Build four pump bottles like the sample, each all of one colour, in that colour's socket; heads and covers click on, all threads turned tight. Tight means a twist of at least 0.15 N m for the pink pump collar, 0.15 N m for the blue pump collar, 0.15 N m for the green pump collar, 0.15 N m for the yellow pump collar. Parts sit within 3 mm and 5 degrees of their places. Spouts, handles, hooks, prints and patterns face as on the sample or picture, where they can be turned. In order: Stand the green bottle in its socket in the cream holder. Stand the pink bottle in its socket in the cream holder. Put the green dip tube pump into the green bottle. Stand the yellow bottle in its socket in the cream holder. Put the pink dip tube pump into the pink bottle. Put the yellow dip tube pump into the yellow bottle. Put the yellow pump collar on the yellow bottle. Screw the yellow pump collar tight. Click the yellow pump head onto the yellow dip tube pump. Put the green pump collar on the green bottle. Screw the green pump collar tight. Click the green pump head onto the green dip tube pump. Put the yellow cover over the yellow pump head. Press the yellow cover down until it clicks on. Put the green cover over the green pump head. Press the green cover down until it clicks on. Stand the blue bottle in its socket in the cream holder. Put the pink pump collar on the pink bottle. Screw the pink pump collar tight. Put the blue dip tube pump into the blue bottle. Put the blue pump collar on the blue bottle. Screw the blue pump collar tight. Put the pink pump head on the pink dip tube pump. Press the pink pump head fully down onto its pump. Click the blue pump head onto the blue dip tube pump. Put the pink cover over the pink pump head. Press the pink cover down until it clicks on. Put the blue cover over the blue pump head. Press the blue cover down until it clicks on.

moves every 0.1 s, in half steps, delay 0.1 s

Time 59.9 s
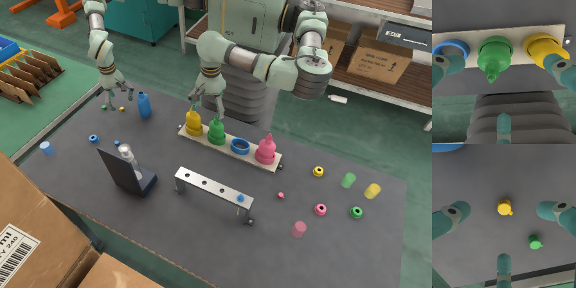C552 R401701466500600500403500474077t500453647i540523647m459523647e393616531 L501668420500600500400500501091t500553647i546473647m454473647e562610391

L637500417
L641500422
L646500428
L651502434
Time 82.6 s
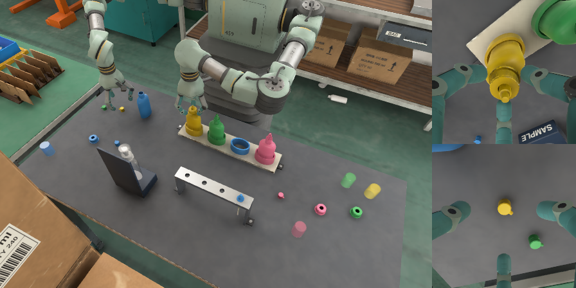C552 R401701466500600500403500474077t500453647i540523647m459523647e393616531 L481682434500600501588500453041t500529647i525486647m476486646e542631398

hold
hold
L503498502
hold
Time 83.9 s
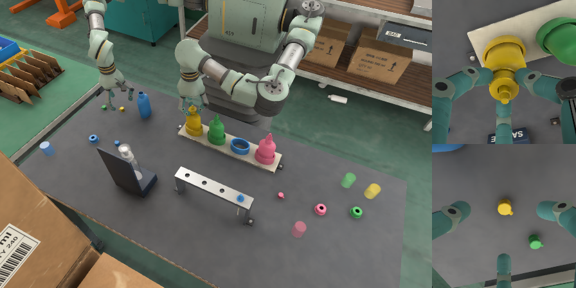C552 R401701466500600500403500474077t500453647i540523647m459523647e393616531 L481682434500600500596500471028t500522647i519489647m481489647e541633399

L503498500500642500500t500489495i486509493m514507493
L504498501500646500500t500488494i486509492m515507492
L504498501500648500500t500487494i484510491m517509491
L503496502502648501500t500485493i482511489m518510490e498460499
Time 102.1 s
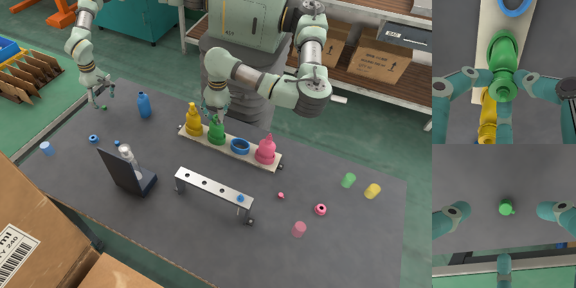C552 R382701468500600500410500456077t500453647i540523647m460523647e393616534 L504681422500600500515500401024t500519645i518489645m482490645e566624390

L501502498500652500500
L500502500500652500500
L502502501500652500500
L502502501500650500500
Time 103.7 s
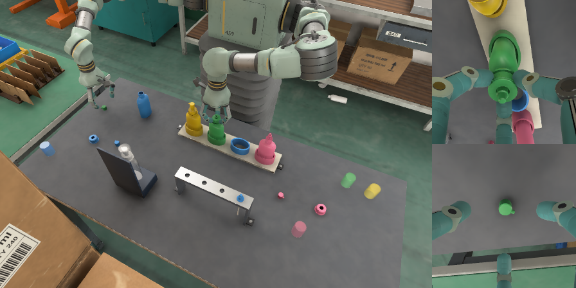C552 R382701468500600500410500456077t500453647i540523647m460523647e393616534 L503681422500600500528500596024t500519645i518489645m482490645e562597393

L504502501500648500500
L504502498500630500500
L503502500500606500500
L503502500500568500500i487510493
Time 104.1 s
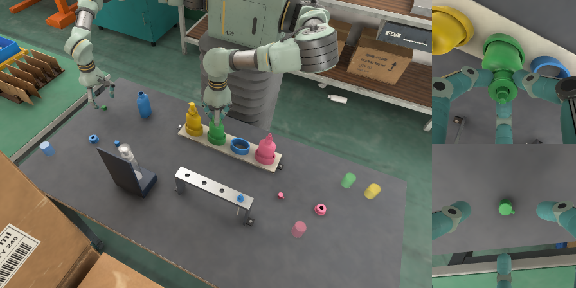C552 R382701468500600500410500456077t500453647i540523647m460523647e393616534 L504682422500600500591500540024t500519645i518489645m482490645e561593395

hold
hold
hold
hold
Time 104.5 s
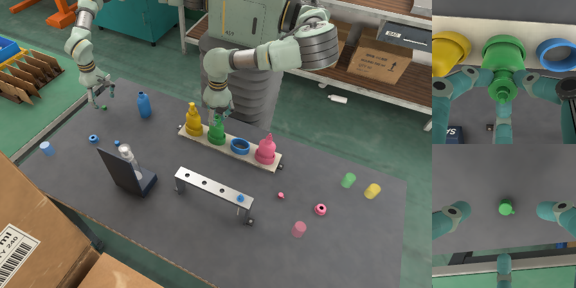C552 R382701468500600500410500456077t500453647i540523647m460523647e393616534 L504682422500600500599500512024t500519645i518490645m482489645e561591395

L503500500500478500500t500495498i493505497m507504497
L503498500500450500500t500499500i499500500m501500500
L503498500500408500500t500501500i501499500m499499500
L502496501500378500500t500502500i501498500m497499500
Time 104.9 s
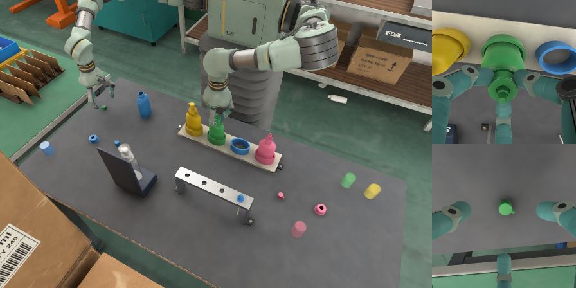C552 R382701468500600500410500456077t500453647i540523647m460523647e393616534 L504682422500600500597500523026t500520646i520490646m483489645e561592395

L500496500500358500500t500504500i502498500m496499500
L500494500500352500500i502498500
L502496501500350500500t500504500m498499500
L503496502500350500500t500503500i502498500m498499500
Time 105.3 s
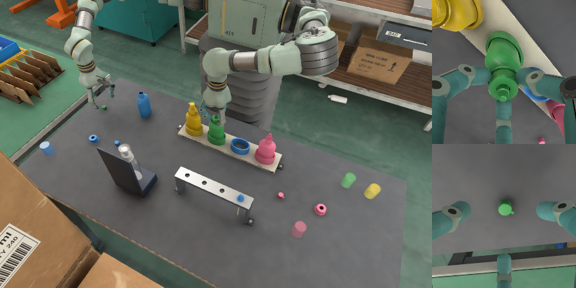C552 R382701468500600500410500456077t500453647i540523647m460523647e393616534 L503681422500600500554500584033t500524646i522488646m479487645e562595394

L503496502500350500500t500503501m498499501
L503498502497350500500i501499501m498499501
L503498502498350499500i501499501
L502498501500350500500t500501500
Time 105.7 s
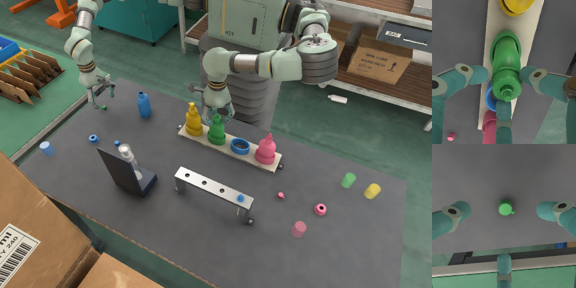C552 R382701468500600500410500456077t500453647i540523647m460523647e393616534 L503681422500600500457500591039t500528647i524486646m476486646e563601392

L503498500500350500500m499500500e506542492
L503498500499350502500
L504498501499350502500
L503498502499350502500
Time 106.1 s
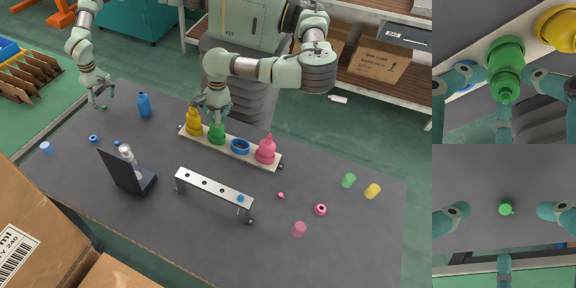C552 R382701468500600500410500456077t500453647i540523647m460523647e393616534 L503681422500600500406500534041t500528647i524486647m476486646e565606391

L503498502500350500500
L503498502500350500500
L502498501500350500500
L502498501500350500500
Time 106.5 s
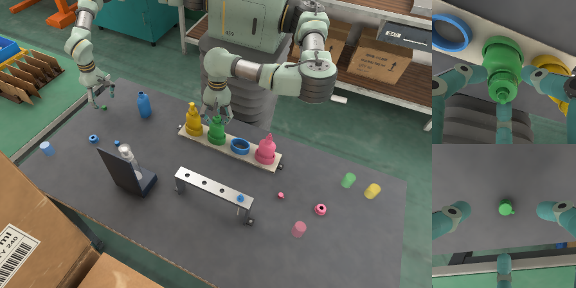C552 R382701468500600500410500456077t500453647i540523647m460523647e393616534 L503681422500600500415500448041t500529647i524486647m476486646e566613390

L503498502500350500500
L503498502500350500500
L503498502500350500500
L503498502500350500500
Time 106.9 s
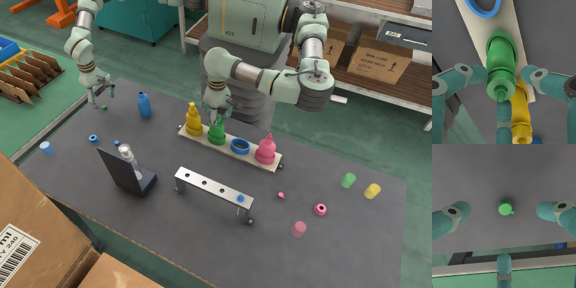C552 R382701468500600500410500456077t500453647i540523647m460523647e393616534 L503681422500600500488500401041t500529647i524486647m476486646e566620390

L502498501500350500500
L502498501500354500500
L503498500500372500500
L504498501500396500500
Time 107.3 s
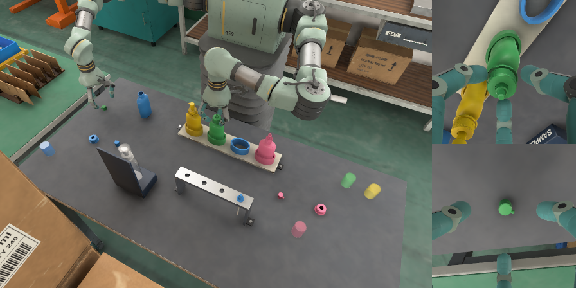C552 R382701468500600500410500456077t500453647i540523647m460523647e393616534 L503681422500600500570500428041t500529647i524486647m476486646e566629390

L504498501500436500500
L503498502500468500500
hold
hold
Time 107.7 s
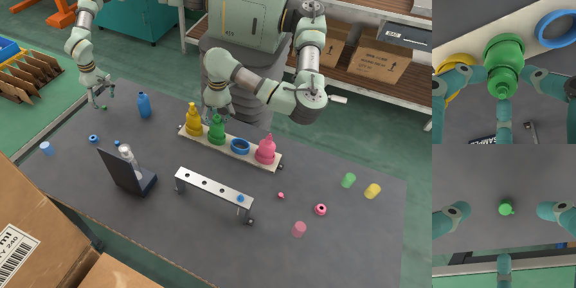C552 R382701468500600500410500456077t500453647i540523647m460523647e393616534 L504681422500600500595500468041t500529647i524486647m476486646e566633391

hold
L503498502500496500500t500496500i496502500m503502500
L503498502500490500500t500495500i496503500m504502500
L503498502500486500500t500495500i495503500
Lt500495500i495503500m504502500
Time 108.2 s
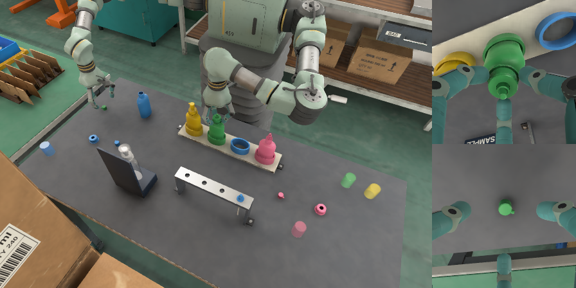C552 R382701468500600500410500456077t500453647i540523647m460523647e393616534 L503681422500600500596500472035t500525647i522487647m478487646e565633391

L502498501500512500500t500495500i495503500m504502500
L503498500500540500500t500499500i499500500m504502500
L503498500500582500500m504502500
L503498500500616500500t500494498i493505497m505503498e501466496
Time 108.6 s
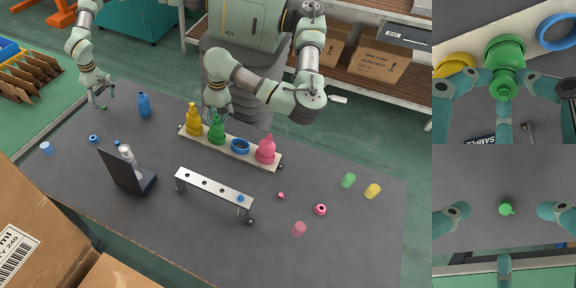C552 R382701468500600500410500456077t500453647i540523647m460523647e393616534 L503681422500600500594500467028t500522647i519488647m481489647e565633391

L502500501500638500500t500489496i487509494m509505495
L504498501500646500500t500489496i486510493m510505495
L504498501500648500500t500488495i485511492m512506494
L504498501502650501500t500487494i484512491m513507493
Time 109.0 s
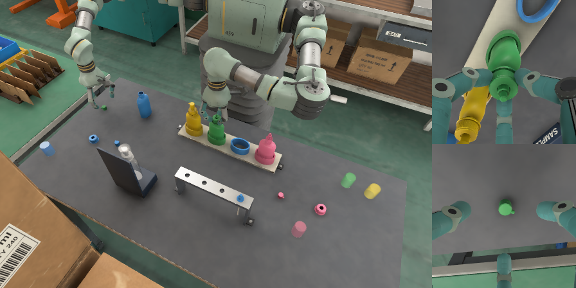C552 R382701468500600500410500456077t500453647i540523647m460523647e393617534 L503681422501600500547500412026t500521647i518488647m482490646e565626390

L502498501502650501500t500486493i483513490m515507492
L502498501502650501500
L502498501500650500500t500487494
L503498502500650500500
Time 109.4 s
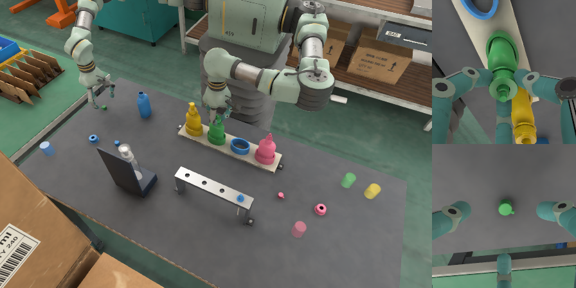C552 R382701468500600500410500456077t500453647i540523647m460523647e393617534 L503681422500600500461501408025t500520646i518489647m483490646e566618390

L503498502500650500500
L504498501500650500500
L503498500502650501500
L503498500502650501500
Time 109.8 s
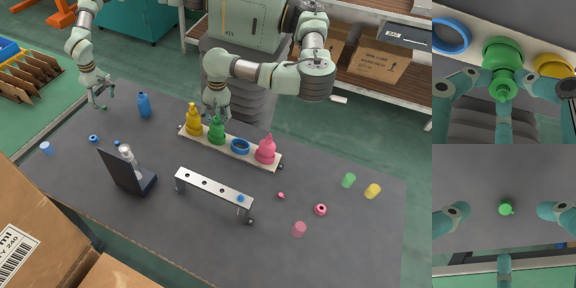C552 R382701468500600500410500456077t500453647i540523647m460523647e393617534 L503682422501600500401501484025t500520646i518489647m483490646e565608391

L502498501502650501500
L503498502500650500500
L503498502500650500500
L503498500500650500500
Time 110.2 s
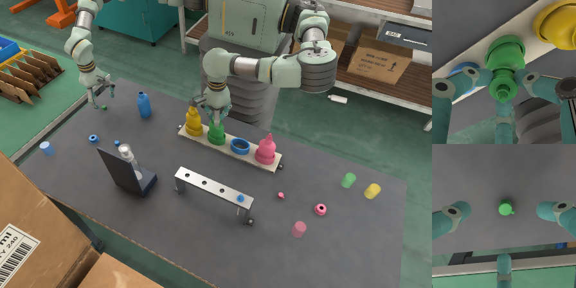C552 R382701468500600500410500456077t500453647i540523647m460523647e393617534 L503682422501600500419500559025t500520646i518489647m483490646e564604391

L503498500502650501500
L503498500502650501500
L503498502500650500500
L503498502500650500500
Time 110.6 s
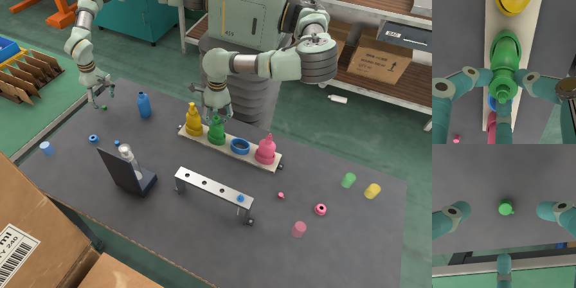C552 R382701468500600500410500456077t500453647i540523647m460523647e393617534 L503682422500600500495500600025t500520646i518489647m483490646e563599393

L502498501500650500500
L503498500500646500500
L503498500500630500500
L504498501500604500500
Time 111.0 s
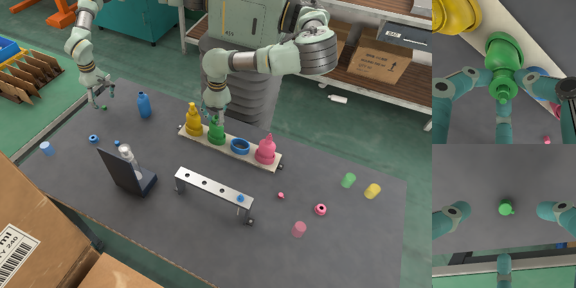C552 R382701468500600500410500456077t500453647i540523647m460523647e393617534 L503682422501600500575500567025t500520646i518489647m483490646e561594394

L503498502500566500500
Lt500491496i488510493m509505496
hold
L503496500
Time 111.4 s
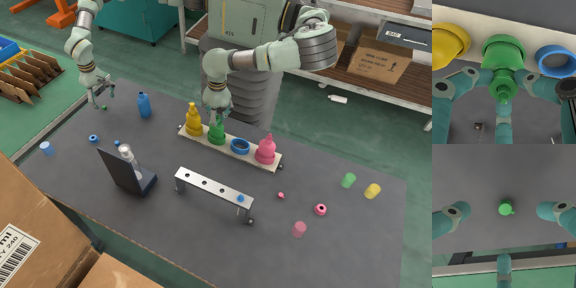C552 R382701468500600500410500456077t500453647i540523647m460523647e393617534 L503682422501600500597499525025t500520646i518489647m483490646e561592395

hold
hold
L503498502499496502500i488509494m509505496
L503498502499478502500t500495498i494504497m504502498
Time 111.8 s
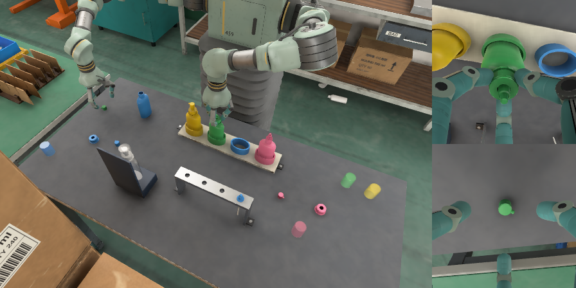C552 R382701468500600500410500456077t500453647i540523647m460523647e393617534 L503682422501600500597499524025t500521646i518490647m483490646e561592395

L503498502500450500500t500501500i501500500m499500500
L502498501500412500500t500502500i501499500m499499500
L502498501500380500500t500503500i502499500m498499500
L503498500499360502500t500503500i503498500m497498500
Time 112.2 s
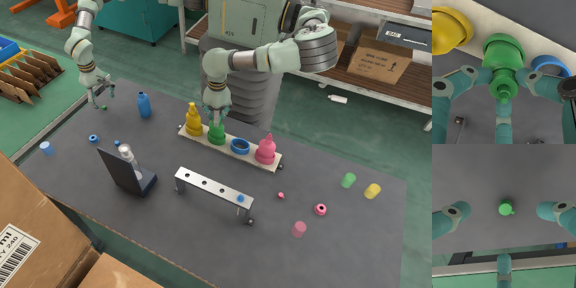C552 R382701468500600500410500456077t500453647i540523647m460523647e393617534 L503682422501600500583500555029t500523647i520489647m482489646e561593395

L504498501499352502500t500505500i505497500m495497500
L504498501499350502500m495498500
L503498502500350500500i502498500
L503498502500350500500
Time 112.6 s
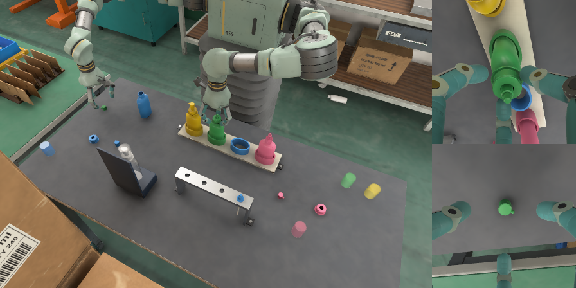C552 R382701468500600500410500456077t500453647i540523647m460523647e393617534 L503682422500600500511500599040t500528647i525486647m477486646e562597393

L502498501500350500500
L502498501499350502500
L502498501499350502500
L503498502499350502500
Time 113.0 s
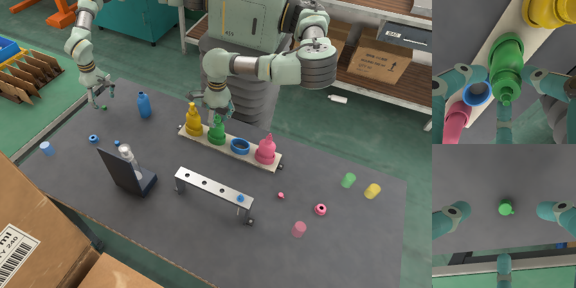C552 R382701468500600500410500456077t500453647i540523647m460523647e393617534 L503682422500600500429500571041t500529647i525486647m476486646e564602392

L504498501500350500500
L504498501500350500500
L503498502500350500500
L503498502500350500500
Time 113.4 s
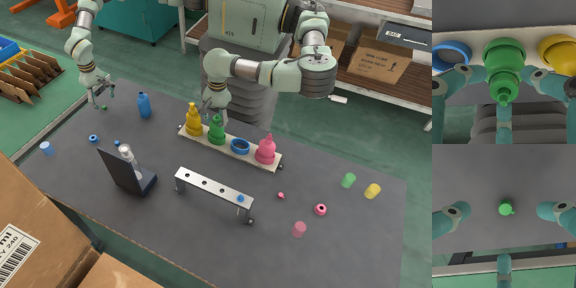C552 R382701468500600500410500456077t500453647i540523647m460523647e393617534 L504682422500600500401500489041t500529647i525486647m476486646e565608391

L503498502500350500500
L502498501500350500500
L502498501498350499500
L502498501500350500500
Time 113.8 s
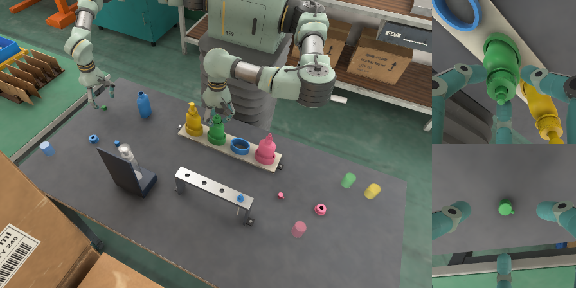C552 R382701468500600500410500456077t500453647i540523647m460523647e393617534 L503682422500600500447500415041t500529647i525485647m476486646e566615390

L503498502500352500500e503552500
L504498501500350500500
L504498501498350499500
L503498500498350499500
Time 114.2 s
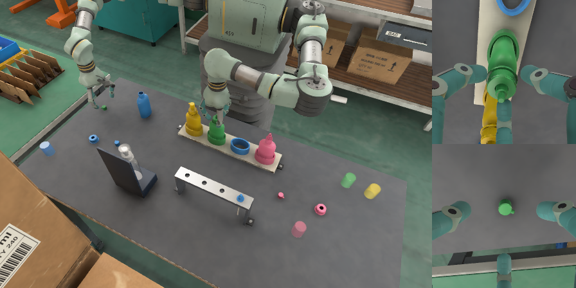C552 R382701468500600500410500456077t500453647i540523647m460523647e393616534 L504682422500600500543500410041t500529647i525485647m476486646e566626390

L502498501497354500500
L502498501499372502500
L503498502500396500500
L503498502500436500500
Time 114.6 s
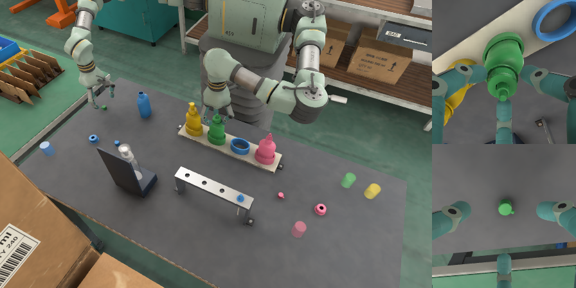C552 R382701468500600500410500456077t500453647i540523647m460523647e393616534 L503682422500600500594500467041t500529647i525485647m476486646e565633391

L503498502500468500500
hold
hold
hold
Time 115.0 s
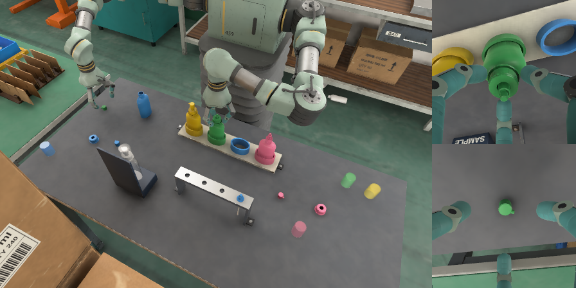C552 R382701468500600500410500456077t500453647i540523647m460523647e393616534 L503682422500600500598500481041t500529647i525485647m476486646e565634391

L502498501500496500500t500495500i495503500m503501501
L502498501500490500500m504502501
L502498501500486500500t500495500i495503500m504502500
Lt500495500i495503500m505503500
L504498501500510500500t500497500i497502500m505503500
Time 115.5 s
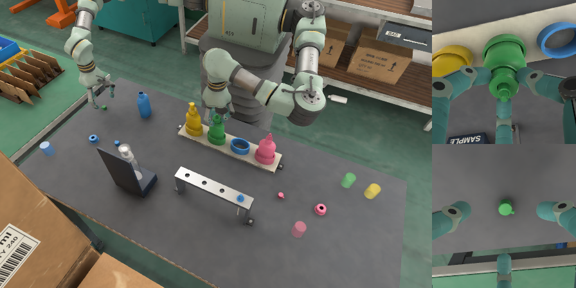C552 R382701468500600500410500456077t500453647i540523647m460523647e393616534 L503682422501600500599499487031t500523647i520488647m479488647e565635391

L504498501500538500500t500500499i499501499m505503500
L504498501500580500500m505503500
L502498501500616500500t500494498i493505497m505503497
L502498501502638501500t500488496i485509494m511505494
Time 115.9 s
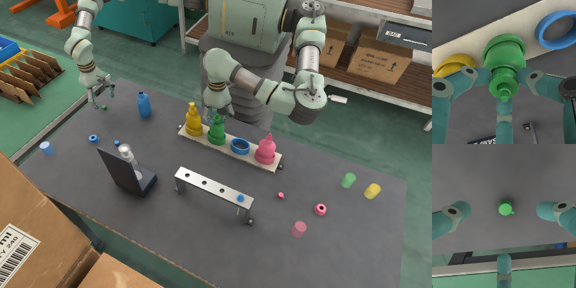C552 R382701468500600500410500456077t500453647i540523647m460523647e393616534 L503682422501600500591499460028t500524646i520488647m483491647e565633391

L502498501502646501500t500486495i482512491m514506492
L504498501502648501500t500485494i481514490m516507492
L503496500499648502500t500485493i480515488m518508490
L504498501499648502500t500483493i479517487m520509489
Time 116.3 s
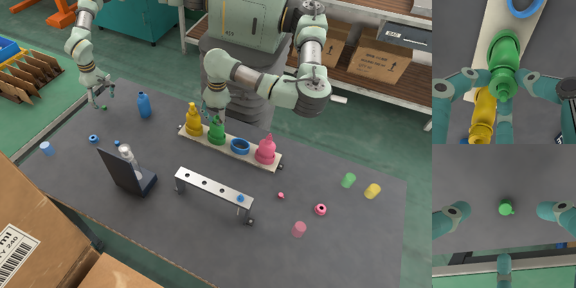C552 R382701468500600500410500456077t500453647i540523647m460523647e393616534 L503682422500600500528500404024t500521646i518487647m484492646e566625390

L503498500500648500500
L503498500500648500500
L503498500500648500500t500484492m519508489
L503498502500648500500
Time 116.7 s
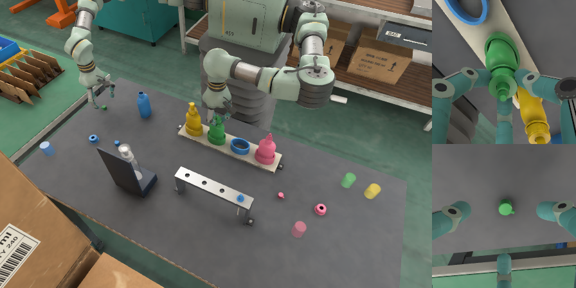C552 R382701468500600500410500456077t500453647i540523647m460523647e393616534 L503682422500600500444500417024t500520647i518487647m484492646e565616390

L503498502500648500500
L502498501500648500500
L503498500500648500500i480518487
L503498500500648500500
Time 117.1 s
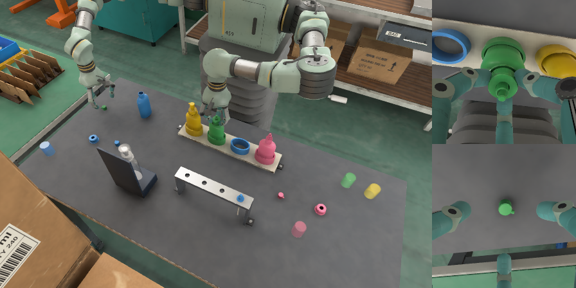C552 R382701468500600500410500456077t500453647i540523647m460523647e393616534 L503682422501600500400501502024t500521646i518488647m485492646e564608391

L503498500500648500500
L503498500502648501500m519507490
L502498501502648501500
L504498501500648500500
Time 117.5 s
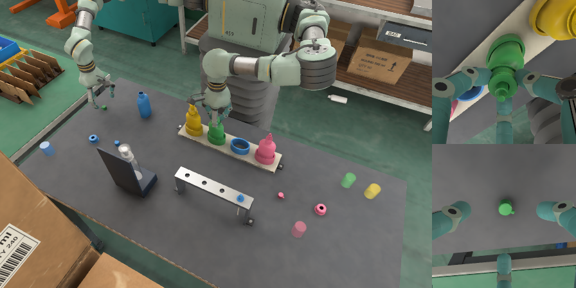C552 R382701468500600500410500456077t500453647i540523647m460523647e393616534 L503682422501600500430500571024t500521646i519488647m485492646e563603392

L503498502499648502500
L503498502500648500500
L502498501500644500500
L503498500500628500500
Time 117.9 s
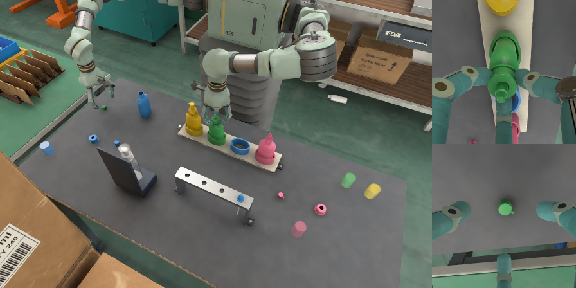C552 R382701468500600500410500456077t500453647i540523647m460523647e393616534 L503682422500600500521500598024t500520646i519488647m485492646e562597393

L503498500500604500500t500489496i485515491m512503495
L504498501500566500500t500487494i484518489m515503493
L503498502500534500500t500485494i482521487m518502492
Lt500483492i481524485m521502490
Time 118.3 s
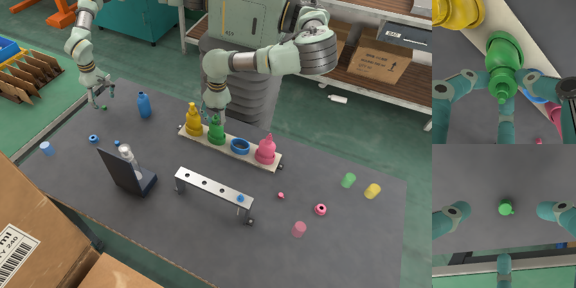C552 R382701468500600500410500456077t500453647i540523647m460523647e393616534 L503682422500600500562500578024t500521646i516485647m484494646e561594394

Li483524486m521501490
Li484525486
Lm521500491
hold
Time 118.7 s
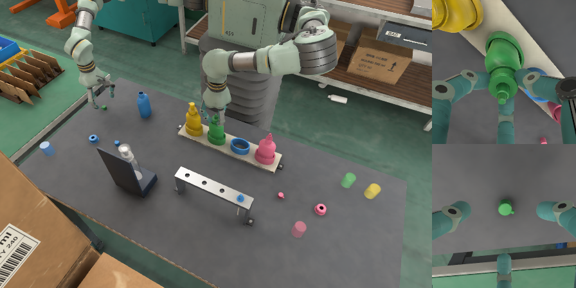C552 R382701468500600500410500456077t500453647i540523647m460523647e393616534 L503682422500600500564500577024t500521646i516485647m484493646e561594394

Li485526486
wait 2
L503498502500544500500i485527485m520500491
L503498502500580500500
L503498502500578500500
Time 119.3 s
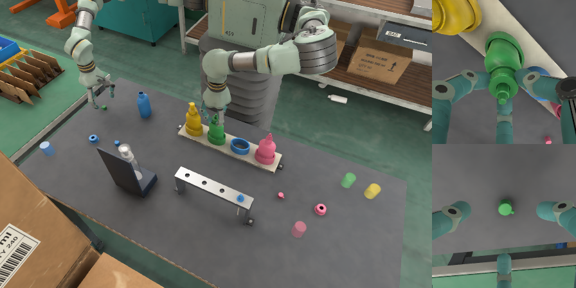C552 R382701468500600500410500456077t500453647i540523647m460523647e393616534 L503682422501600500572500569024t500521647i515486647m485492646e561594394

L502498504
hold
Li486525487m523500490
hold
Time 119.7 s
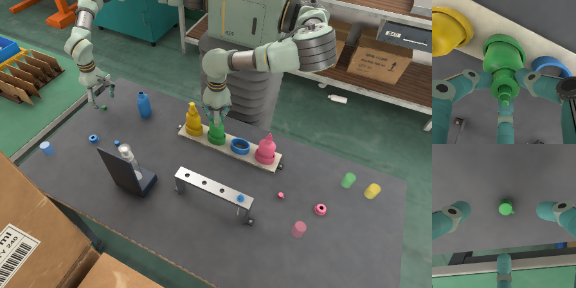C552 R382701468500600500410500456077t500453647i540523647m460523647e393616534 L503682422501600500588500548024t500522647i515487646m482492646e560593395

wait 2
R504510501t500508500i493496500m507496500 Lt500491496i491512494m511502496
R507524497t500512500i490494500m510494500 L504500501t500501500i499500500m501500500
R508540496t500512500i490494500m511494500 Lt500502500i501499500m499499500
R506546495t500512500i490494500m511493500 L504498501t500502500i503499500m499497500
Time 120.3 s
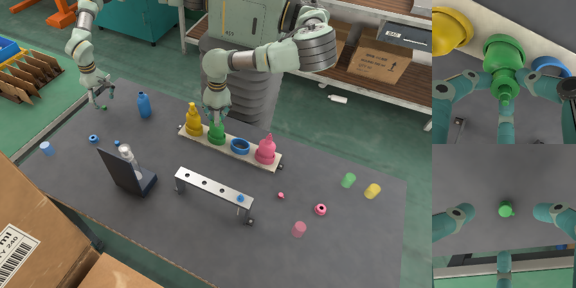C552 R382703468500600500410500456064t500460647i535520647m465521647e393617533 L503682422500600500588500548026t500523647i515486646m481493647e560593395

R505542496t500512500i489494500m511493500 L502494501t500503500i504500500m498497500
R504530498t500512500i489494500m511493500 L502490501t500507500i509498500m493494500
R506516499t500512500i489494500m512493500 L502482501t500514500i515494500m486491500
R504508501t500511500i489494500m511494500 L504470501t500520500i520491500m481488500
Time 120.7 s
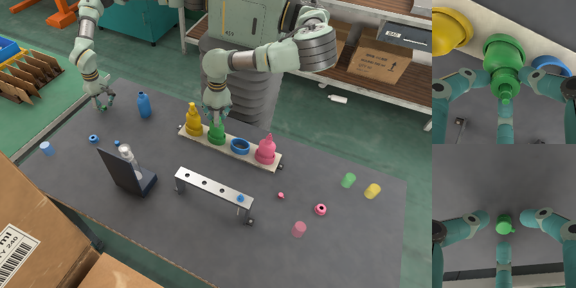C552 R382710467500600500410500456034t500476647i522513647m478513647e393620530 L503682422501600500588499547035t500527647i520485647m478489647e561592395

Rt500508497i490494496m511494495 L510446500500494500500t500524500i523489500m478486500
R502500501t500503500i497498500m504498499 L518428496500486500500i518491500m483489500
Rt500506498i492496497m508495496 L542420486500476500500
R503494502t500516492i480489488m520489488 L572428473500466500500t500503499
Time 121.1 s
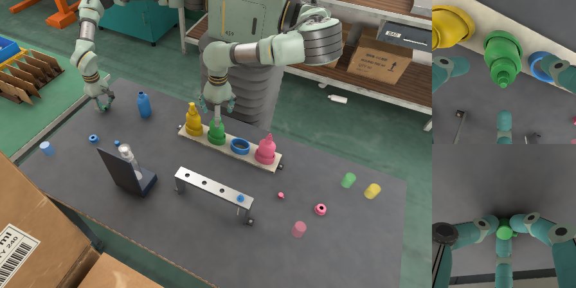C552 R383712467500600500410500456014t500485646i514508646m487507646e393620530 L504675422500600500587500550088t500553647i544474647m455475647e563587396

R503482502t500525484i470483476m530482476 L604450459500454500500
R504466501502502501500t500523486i472484478m528483478 L629472448500444500500
R511436498500506500500t500520488i475486481m526485481 L643492443500436500500
R522410494500512500500t500519489i476486483m525485482e502464511 L647504441500432500500
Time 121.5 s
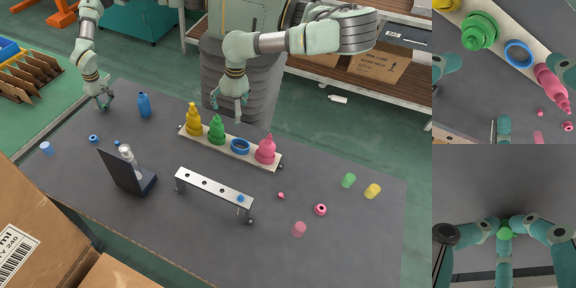C552 R383710467500600500410500456011t500487646i512507646m489507646e393620530 L519665415500600500572500569096t500556646i548471647m451472647e583582396

R545388486500518500500m524485482 L646514443500428500500
R569382476502522501500 L646520443500424500500
R599392466500526500500t500518490i476487484m524486483 L646522443500420500500
R622408458500530500500 L646524443498418499500
